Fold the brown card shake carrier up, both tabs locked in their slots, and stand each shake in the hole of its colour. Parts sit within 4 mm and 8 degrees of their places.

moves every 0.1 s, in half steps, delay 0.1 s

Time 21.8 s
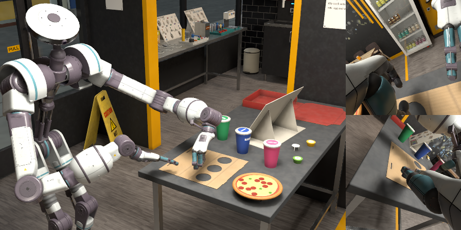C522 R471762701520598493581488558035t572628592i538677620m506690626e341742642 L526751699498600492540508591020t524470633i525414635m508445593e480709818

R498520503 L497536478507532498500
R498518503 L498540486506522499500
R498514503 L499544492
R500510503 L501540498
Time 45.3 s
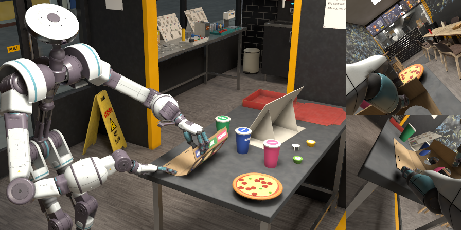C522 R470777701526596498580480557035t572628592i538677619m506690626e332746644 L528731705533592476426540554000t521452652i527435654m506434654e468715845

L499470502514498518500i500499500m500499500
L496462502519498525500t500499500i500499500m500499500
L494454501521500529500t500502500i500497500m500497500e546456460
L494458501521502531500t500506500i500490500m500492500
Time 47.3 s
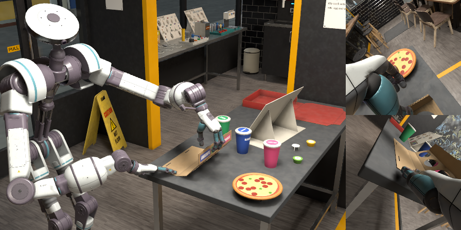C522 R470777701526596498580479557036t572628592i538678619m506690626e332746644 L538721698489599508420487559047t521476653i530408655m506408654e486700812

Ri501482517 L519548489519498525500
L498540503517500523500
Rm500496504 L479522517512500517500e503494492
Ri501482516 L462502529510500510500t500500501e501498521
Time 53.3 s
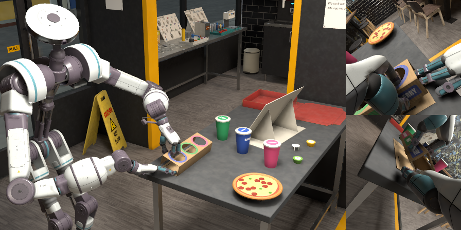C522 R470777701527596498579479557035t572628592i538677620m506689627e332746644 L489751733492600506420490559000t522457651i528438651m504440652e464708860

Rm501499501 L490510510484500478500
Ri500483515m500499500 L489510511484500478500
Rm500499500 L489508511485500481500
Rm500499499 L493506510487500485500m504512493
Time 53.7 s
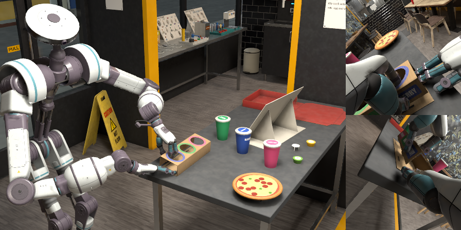C522 R470777701527596498579479557034t572628592i538676620m506689628e331746644 L487753734505600497420506560000t522457651i528438651m504440652e459706867

Ri500484515m500500498 L496502505491500488500
Rm500501497 L500500503
Rm501502495 Lt501475491m504513493
Rm501503494
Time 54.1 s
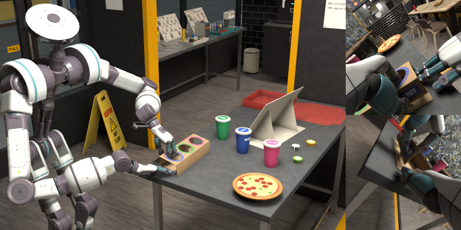C522 R470777701527596498580479557035t572628592i538677619m506689627e331746644 L486754735510599493420512559000t522457651i528438651m504440652e456706871

Rm501503493
Rm500501496 Lt500475490m504514491
Rm499498504 L502502501498498496500
Rm499497505 L500506503496498495500
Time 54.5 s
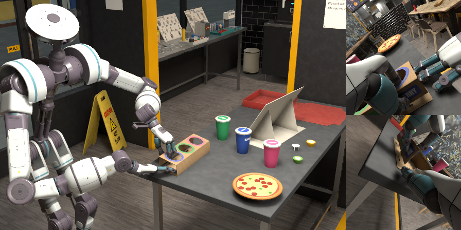C522 R470777701526596498580480557037t572628592i538678618m507692620e332746644 L486754735510599493420512559000t522457651i528438651m504440652e456706871

Rm500497505 L500510503i502511495
Rm500499502 L502510501496498495500
R499528494i500482517m500499502 L503510500
L500512500496498495500t499476490i499510496
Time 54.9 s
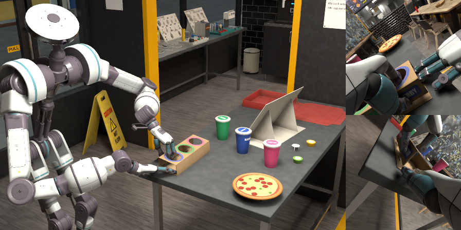C522 R470777701526596498580480557036t572628592i537678619m506691624e332746644 L486756735512599492420515558000t522457651i530439651m505440652e455707872

Rm500498502 L500512500
Rm500498502 L500512500i499509496m502515490
Ri501481518m500498503 L503510500
L503512500
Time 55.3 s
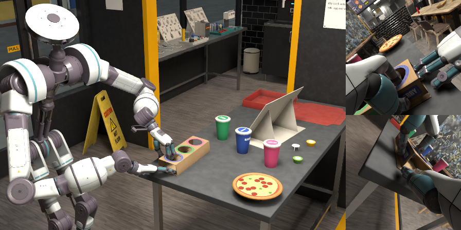C522 R470777701526596498579479557036t572628592i537678619m506690624e332746644 L486758735513599491420516558000t522457651i529439651m506440652e453708872

L503512500
R498528496 L503502500500500500500
hold
hold
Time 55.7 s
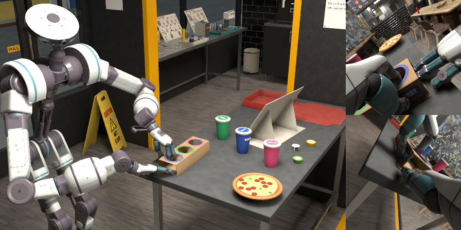C522 R470777701527596498580479557036t572628592i537678619m506691625e332746644 L486758735513599491420516558000t522457651i530439651m507440652e453708872

Ri500480518m500497503 L501502498
Lt498476491i500508497m501516490
Rm500498502
Ri501480518m500498503
L504504498500500497500m502517489
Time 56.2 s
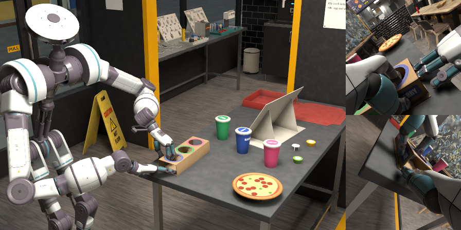C522 R470777701527596498579479557036t572628592i537677619m506690625e331746644 L486758735513599490420516558000t522457651i530438652m506440652e453708872

Rm500497503
L505506496
L509506495
L510506493
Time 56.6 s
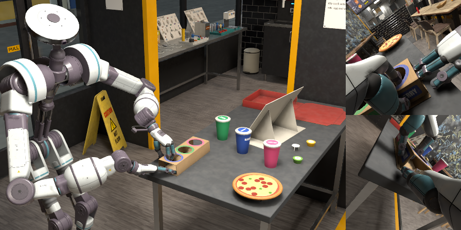C522 R470777701527596498580479557035t572628592i537677619m506690626e332746644 L486758735513599490420516558000t522458651i530439651m506440652e453708872

Rm501498502 L510508493i499507497m502517488
L510508493
L510504493t498477491i499505498
Rm501498503 L510502493
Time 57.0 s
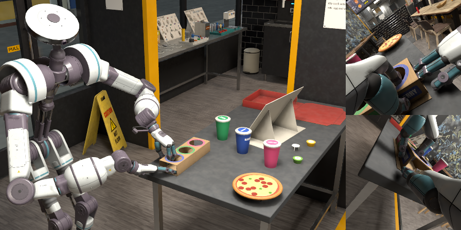C522 R470777701527596498580479557035t572628592i537677619m506690625e332746644 L487759734513599490420516558000t522458651i530440651m506441651e453709871

Lt498474490i500505498
Lm502517488
Rm501497503
hold
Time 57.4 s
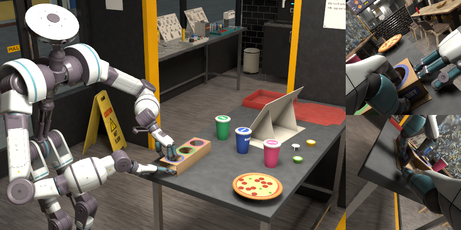C522 R470777701527596498580479556035t572628592i537677619m506690626e331746644 L488759734513599490420516558000t521458651i530440651m506441651e453709871

L504502498500500500500
Ri502481517 Li500504498m502518487
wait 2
L503502500500500500500
hold
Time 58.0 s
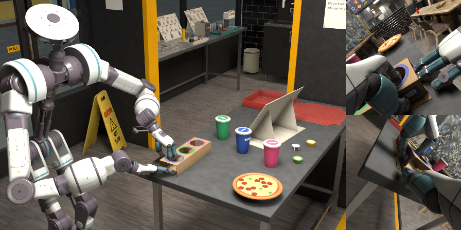C522 R470777701527596498580479556035t572628592i537677620m506689626e331746644 L487759734513599490420516558000t521458651i530439651m506441651e454709871

Ri502481517
hold
R498528496 L504502498t499481494i499503499m501514491
R498520496 L505502496t499494498i500501500m500505497
R498512499 L508502496501498496500t500501500i500499500m500499500
R498504499 L509500495
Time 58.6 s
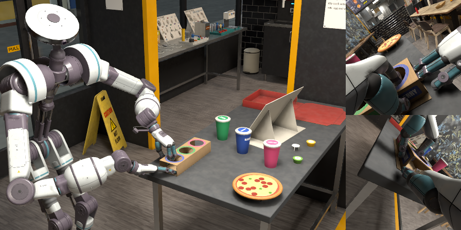C522 R470777701526596498580479556035t572628592i537677620m506689626e332746644 L487759734512599490420516558000t521458652i530439652m506440652e454709871

R498498499m501499502 L506498495500500497500i500498500m500499500
R500494500i502484514m501500501 L506496495t500498499m500498500
R499490502m500501498 L508496496t500500499i500496500m500497500
R497488500i502486511m499501498 L508494496t500505500i500490501m500490501
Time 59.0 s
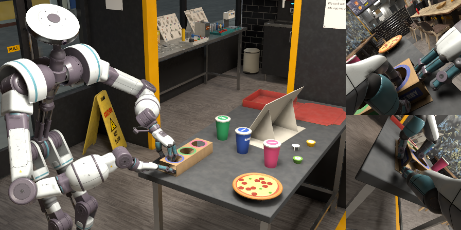C522 R470774701523597496581483557031t572628592i537671626m507688628e334745644 L488758733514599490420517558004t522462652i530437651m506439652e454709871

R496490499i502487510 L505494496t500508500i500485502m500484502
R497496498i502491507 Lt499508501i500486503m500483502
R498500499i501495504 Li500491502m500488502
R500502500498498503500i501497502m500502498 L500502500t500500501i500495501
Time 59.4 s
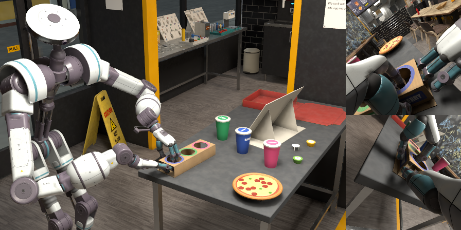C522 R470771700521598494581486557028t572628592i538664632m507688628e336745643 L490757733514598490420517558025t521469652i530424653m506424653e454709870

Ri501499501m499503497 Lt500497501
Ri500501500 Lt500496500
Ri500502499m499502497 Lt500496500
Ri500504497
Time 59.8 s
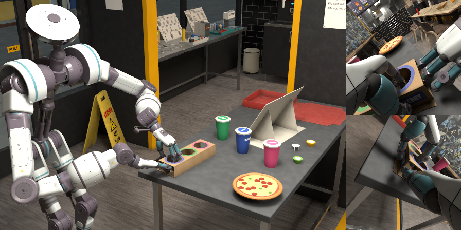C522 R470771700521598494581487558029t572628592i538665631m506690626e336744643 L490757733514598490420517558030t521469653i530419654m506418654e454709870

Ri500505495m501500500 L497502500
Ri500506494
Ri500508492 L499500502
Ri499506493m500499501
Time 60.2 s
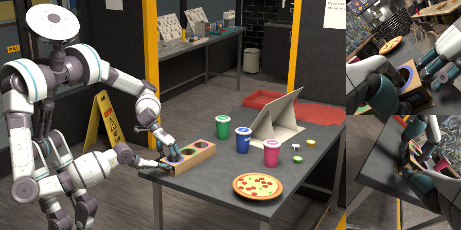C522 R470771700520598493581487558033t572628592i538671626m506690625e337744643 L489757733514598490420517558028t521466653i530419654m506418654e454709870

hold
hold
R498498499i500501499 L500496500t500504500i500495500m500495500
R497496498 L501486498498500499500t500507500i500492500m500492500
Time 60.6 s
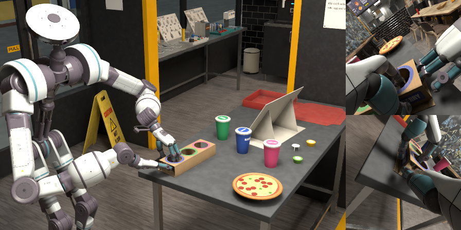C522 R470771700520598493581488558035t572628592i537677620m507689626e337744643 L489757733514598490420517558028t521466653i530419654m506418654e454709870

R495490494 L502470497496500495500t500510500i500489500m500489500
R489488489 L501454498495500491500t500511500i500489500m500489500
R478484473 L499436502491500485500t500512500i500489500m500489500
R468482460 L498424506485498481500t500512500i500489500m500489500
